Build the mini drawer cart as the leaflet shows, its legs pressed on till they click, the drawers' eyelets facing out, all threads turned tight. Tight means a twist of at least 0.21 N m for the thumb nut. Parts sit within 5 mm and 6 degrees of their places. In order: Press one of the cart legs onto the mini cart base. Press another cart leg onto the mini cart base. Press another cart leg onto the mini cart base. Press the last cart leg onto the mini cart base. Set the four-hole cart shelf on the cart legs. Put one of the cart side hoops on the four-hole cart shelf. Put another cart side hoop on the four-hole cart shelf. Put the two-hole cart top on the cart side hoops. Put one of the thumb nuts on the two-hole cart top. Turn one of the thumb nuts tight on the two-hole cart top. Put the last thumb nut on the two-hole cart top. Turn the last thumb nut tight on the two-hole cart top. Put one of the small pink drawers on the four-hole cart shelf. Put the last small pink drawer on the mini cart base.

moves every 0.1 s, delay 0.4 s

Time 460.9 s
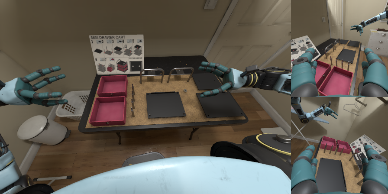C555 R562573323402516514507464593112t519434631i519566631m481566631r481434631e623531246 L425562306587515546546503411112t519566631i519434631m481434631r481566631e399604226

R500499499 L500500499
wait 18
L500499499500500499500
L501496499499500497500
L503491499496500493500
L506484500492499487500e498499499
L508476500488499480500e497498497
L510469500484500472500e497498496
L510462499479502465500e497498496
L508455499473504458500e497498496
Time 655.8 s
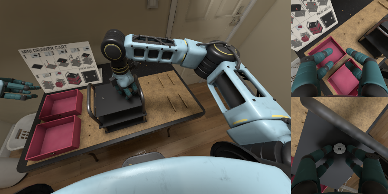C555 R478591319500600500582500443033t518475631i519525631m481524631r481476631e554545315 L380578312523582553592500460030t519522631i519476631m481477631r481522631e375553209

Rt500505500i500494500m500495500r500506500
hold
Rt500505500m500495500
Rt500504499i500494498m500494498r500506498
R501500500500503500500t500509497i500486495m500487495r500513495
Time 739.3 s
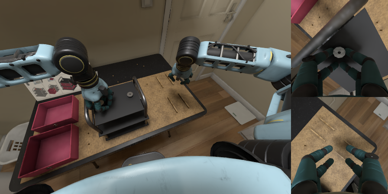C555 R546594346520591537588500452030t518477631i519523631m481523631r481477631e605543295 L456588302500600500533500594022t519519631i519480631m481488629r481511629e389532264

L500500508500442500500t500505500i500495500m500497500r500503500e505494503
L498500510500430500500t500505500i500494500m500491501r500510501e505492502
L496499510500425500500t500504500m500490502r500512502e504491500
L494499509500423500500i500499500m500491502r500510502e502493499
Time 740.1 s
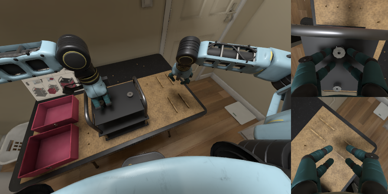C555 R546593346520591537588500452030t518477631i519523631m481523631r481477631e605543295 L455588306500600500441500581036t519525631i519473631m481480629r481520629e391530264

hold
hold
hold
Lt500495500i500504500m500505500r500495500
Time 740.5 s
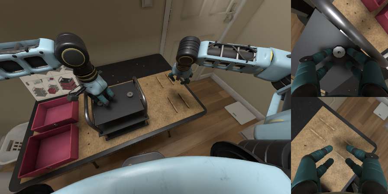C555 R546593346520591537588500452030t518477631i519523631m481523631r481477631e605543295 L454588307500600500411500545032t519524631i519476631m481476631r481524631e391528264

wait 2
Lt500499500i500501500m500501500r500499500
L500500499t500496498i500507498m500507498r500493498
Lt500492497i500513496m500512496r500488496
L500500498500503500500t500494498i500510497m500509497r500491497
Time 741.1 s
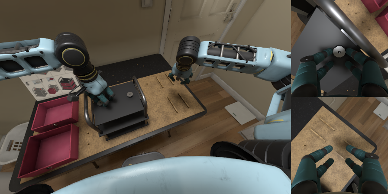C555 R546593346520591537588500452030t518477631i519523631m481523631r481477631e605543295 L454588307500600500411500545025t519520631i519479631m481479631r481521631e391528264

L502500497500520500500m500506498r500494498
L505500495501540500500t500494499
L506500492501559500500t500495499i500508498m500500501r500500501e501505503
L506500490500569500500i500509498e500504502
L505500488500574500500t500494498m500501500r500499500
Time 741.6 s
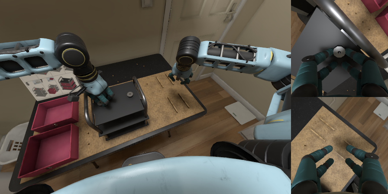C555 R546593346520591537588500452030t518477631i519523631m481523631r481477631e605543295 L454588307500600500411500546022t519518630i519481630m481489628r481511628e391529264

L503500487500575500500t500495499m500500499r500500499
L500500488500567500500t500496499i500508498m500499500r500501500
L499500490500556500500t500497499i500506498m500497501r500503501e496506498
L498500493500537500500m500497501r500504501
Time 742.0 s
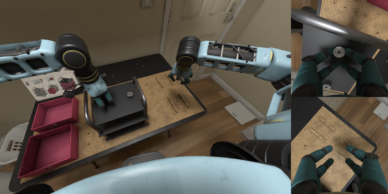C555 R546593346520591537588500452030t518477631i519523631m481523631r481477631e605543295 L456588305500600500453500588022t519518630i519480631m481489629r481511629e391530265

Lt500497499i500504499m500497501
Li500505499
Lt500496499i500506498m500499500r500500501
Lm500501500r500499500
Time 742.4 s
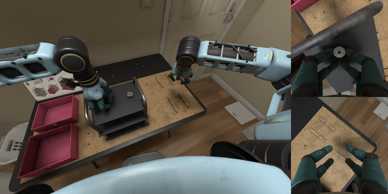C555 R546593346520591537588500452030t518477631i519523631m481523631r481477631e605543295 L456588302500600500522500598022t519519631i519480631m481488629r481511629e390532264

Lt500494498i500509497m500503499r500496499
L499500500500499500500t500495499i500507498r500497499
L500500501500491500500t500498500i500502500m500501500r500499500
L500500503500479500500t500501500i500499500m500497501r500503501
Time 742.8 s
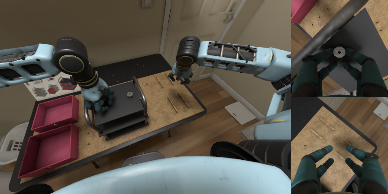C555 R546593346520591537588500452030t518477631i519523631m481523631r481477631e605543295 L456588301500600500533500594022t519519631i519481631m481487629r481513629e389532264

L500500506500459500500t500504500i500497500m500494501r500506501
L499500508500442500500t500505500i500496500m500493501r500507501e504493502
L498499509500430500500m500495500e504491501
L496499510500425500500i500497500r500503500e503491500
L494499509500423500500i500499500m500497500r500504500e501492498
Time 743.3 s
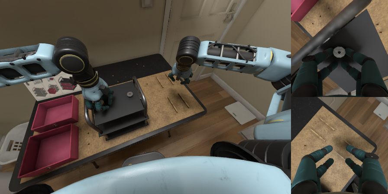C555 R546593346520591537588500452030t518477631i519523631m481523631r481477631e605543295 L456588302500600500521500598024t519519631i519479631m481488629r481512629e390532265

L493500508501426500500m500496501r500505501e500493497
L494500505501445500500m500495501r500505501
Lm500496501
L498499500t500501500m500497501
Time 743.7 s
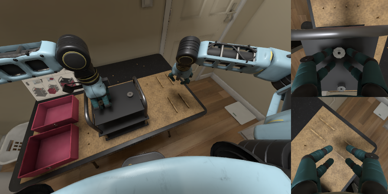C555 R546593346520591537588500452030t518477631i519523631m481523631r481477631e605543295 L456588305500600500450500587032t519524631i519476631m481482629r481518630e391530265

L499499499500496500500
hold
hold
L499500499t500496500i500504500m500504500r500496500
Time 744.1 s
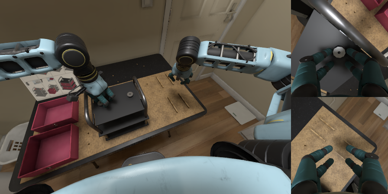C555 R546593346520591537588500452030t518477631i519523631m481523631r481477631e605543295 L454588307500600500411500546032t519524631i519476631m481477630r481523631e391528264

hold
Lt500496500i500504500m500504500
Lt500499500i500502500r500499500
Lt500495499i500509498m500508498r500492498
Lt500492497i500513496m500512496r500488496
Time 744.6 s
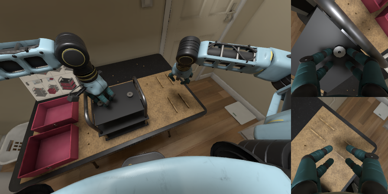C555 R546593346520591537588500452030t518477631i519523631m481523631r481477631e605543295 L454588307500600500410500545029t519523631i519477631m481478631r481522631e391528264

L500500498500503499500t500494498i500510497m500508497r500491497
L502500497500520500500t500494498i500510497m500506498r500494498
L505499495500540500500m500501500r500499500
L506499492500559500500t500495499e501504503
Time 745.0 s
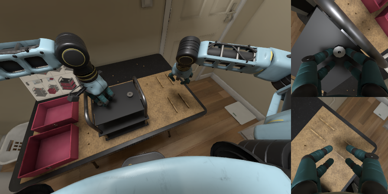C555 R546593346520591537588500452030t518477631i519523631m481523631r481477631e605543295 L454588307500600500410500545023t519519631i519480631m481485630r481515629e391528264

L506500490500570500500i500509498m500499501r500501501e500504502
L505500488500575500500i500510497m500500501
L502500487500575500500t500494499m500501500r500499500
L500500488500567500500
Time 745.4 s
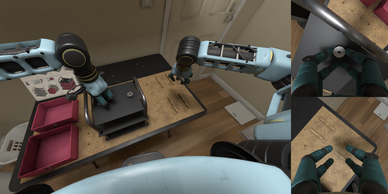C555 R546593346520591537588500452030t518477631i519523631m481523631r481477631e605543295 L455588306500600500430500571022t519519630i519480631m481490628r481510628e391530265

L499500490500556500500t500495499i500509497m500499500r500500501e496506498
L498500493500537500500t500496499i500507498r500502501
Lt500497499i500506498m500496501r500504501
Lt500498499i500504499m500496501r500504501
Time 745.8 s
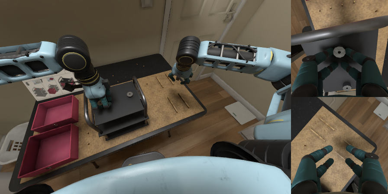C555 R546593346520591537588500452030t518477631i519523631m481523631r481477631e605543295 L456588303500600500501500600022t519519631i519480631m481490628r481510628e390532265

Li500503499m500495501r500504501
Lm500496501r500504501
Lt500495499i500507498m500501500r500499500
L500500500500499500500m500504499r500496499
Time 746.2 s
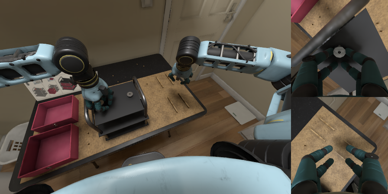C555 R546593346520591537588500452030t518477631i519523631m481523631r481477631e605543295 L456588301500600500533500595023t519519631i519480631m481487629r481513629e389532264

L500499501500491500500t500499499i500502499m500502499r500498499
L500499503500479500500t500502500i500499500m500498500r500502500
L500499505500459500500t500504500i500497500m500495501r500505501
L499500508501442500500t500505500i500496500m500494501r500506501e504494502
L498500510501430500500t500503500e504492501
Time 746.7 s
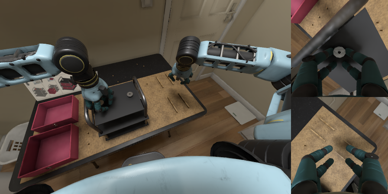C555 R546593346520591537588500452030t518477631i519523631m481523631r481477631e605543295 L456588302500600500531500595023t519519631i519480631m481487629r481513629e390532264

L496500510500425500500t500502500i500498500m500494501r500506501e503491500
L494499509500423499500r500505500e502492498
L493499508500426499500e500493497
L493499505500445500500m500497500r500503500
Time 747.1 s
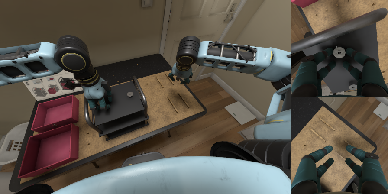C555 R546593346520591537588500452030t518477631i519523631m481523631r481477631e605543295 L456588304500600500479500598031t519524631i519477631m481482630r481518630e391531265

L496500502500468500500m500498500
L498500500
Lr500502500
hold
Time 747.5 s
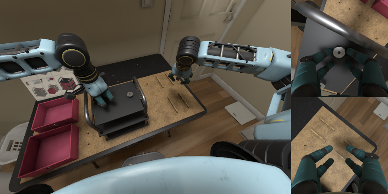C555 R546593346520591537588500452030t518477631i519523631m481523631r481477631e605543295 L454588307500600500416500555032t519524631i519476631m481478630r481522630e391529264

hold
Lt500496501i500505501m500504501r500497501
Li500505501
Lt500495500i500505500
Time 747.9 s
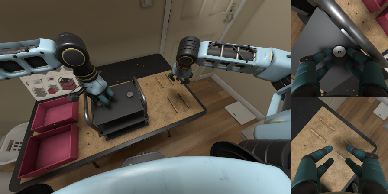C555 R546594346520591537588500452030t518477631i519523631m481523631r481477631e605543295 L454588307500600500410500544032t519524631i519476631m481477630r481524630e391528264

Lt500499500i500502500m500501500r500499500
Lt500494497i500510496m500508497r500492497
Lt500489496i500518493m500516494r500484494
L500500499501503500500t500486495i500522491m500519492r500481492
L502500497501520500500i500522491m500515493r500484494
L505499494500541500500t500486495i500523491m500509496
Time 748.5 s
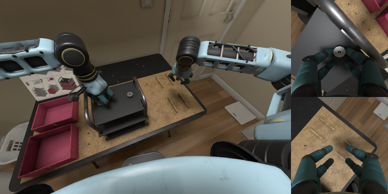C555 R546593346520591537588500452030t518477631i519523631m481523631r481477631e605543295 L454588307500600500410500544026t519521631i519479632m481480631r481521631e391528264

L506499492500559500500t500488496i500519493m500503499r500497499e501504503
L506500490500570500500t500490498i500516495m500500501r500500501e501505503
L504499488500574500500t500492498i500513496m500498501r500503501e498507501
L502500487500575500500t500494499i500511497m500496502r500504502e497508500
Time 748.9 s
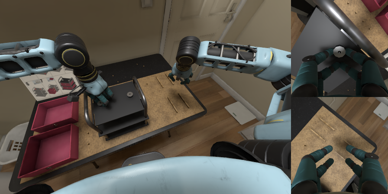C555 R546594346520591537588500452030t518477631i519523631m481523631r481477631e605543295 L454588307500600500415500553022t519519630i519481631m481495626r481507626e391529264

L500500488500567500500t500495498i500509497m500495502r500506502e497507499
L499500490500556500500t500497499i500507498m500494502r500506502
L498500493501537500500t500497499i500506498m500494502r500506502
Li500505499m500495502r500505502
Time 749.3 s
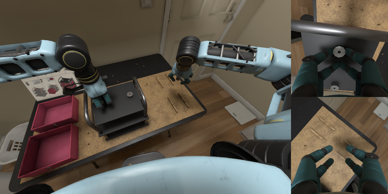C555 R546593346520591537588500452030t518477631i519523631m481523631r481477631e605543295 L456588304500600500472500596023t519519631i519480631m481493627r481508627e390531265

L499500498500508500500t500496499i500508498m500498501r500502501
L499500499t500493498i500511497m500503499r500497499
Lm500505498r500495498
hold
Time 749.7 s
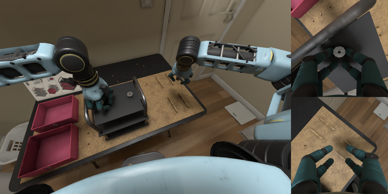C555 R546593346520591537588500452030t518477631i519523631m481523631r481477631e605543295 L456588302500600500529500596024t519520631i519480631m481487629r481514629e389532264

L499500499500498500500t500495499i500508498m500501500r500499500
L500500501501490500500t500498500i500503500m500498501r500502501
L500500503501479500500t500501500i500499500m500496501r500504501
L500500506500460500500t500503500i500497500m500494501r500506501e503495502
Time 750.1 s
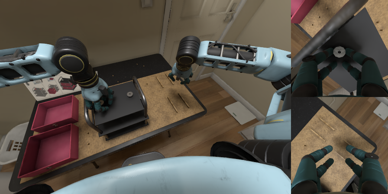C555 R546593346520591537588500452030t518477631i519523631m481523631r481477631e605543295 L456588301500600500533500594023t519519631i519480631m481489629r481513629e389532264

L499500508500443499500t500505500i500495500m500493501r500507501e504494502
L498500509500430499500t500504500e504492501
L496500510500425500500i500496500m500497500r500503500e503494501
L494500509500423500500i500497500e502493499
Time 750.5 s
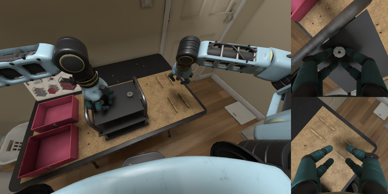C555 R546593346520591537588500452030t518477631i519523631m481523631r481477631e605543295 L456588302500600500521500598025t518520631i519479632m481487629r481514629e390532264

L492500508500426500500e501493498
L493500505500445500500
L496500502500468500500
hold
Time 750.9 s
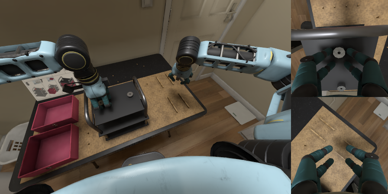C555 R546593346520591537588500452030t518477631i519523631m481523631r481477631e605543295 L456588305500600500450500587033t518524631i519475631m481482630r481520630e391530265

hold
Li500501500
hold
Lt500495500i500505500m500500502r500499502
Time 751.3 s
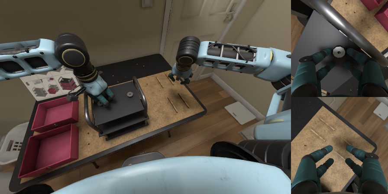C555 R546594346520591537588500452030t518477631i519523631m481523631r481477631e605543295 L454588307500600500411500546035t518524631i519474631m481482630r481520630e391528264

hold
Lt500495500i500505500m500500501r500499501
Lt500499500i500502500m500501500
Lt500494498i500509497m500509497r500491497
Lt500490496i500516494m500516494r500484494
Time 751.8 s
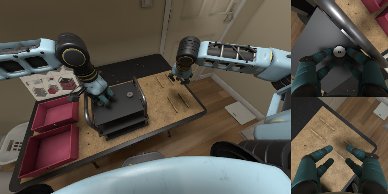C555 R546594346520591537588500452030t518477631i519523631m481523631r481477631e605543295 L454588307500600500411500545029t518521631i519477631m481481631r481520631e391528264

L500500499501503500500t500489496i500517494m500516494r500484494
L502499497501520500500t500489497
L505499495500540500500t500491497i500513496m500503499r500497499
L506499492500559500500t500495499i500508498m500497502r500503502e500506503
L506499490500569500500t500497500i500505499m500495503r500506503e500506502
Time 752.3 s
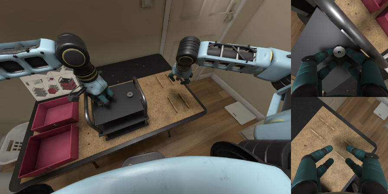C555 R546594346520591537588500452030t518477631i519523631m481523631r481477631e605543295 L454588307500600500411500545023t518519630i519480630m481491628r481510628e391528264

L505499488500574500500t500498499i500505499m500494502e498506500
L503500487500575500500t500498499i500505499r500505501e497506499
L501500488500567500500i500503499m500496501r500504501
L500500490500556500500t500499500m500497501
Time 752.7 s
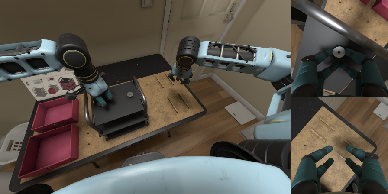C555 R546594346520591537588500452030t518477631i519523631m481523631r481477631e605543295 L455588306500600500437500578023t518518631i519479631m481493628r481508628e391530265

L499499493500537500500t500498500
Lt500496500i500505499m500501500r500499500
L499500498500508500500t500496499m500502499r500498499
Li500504499
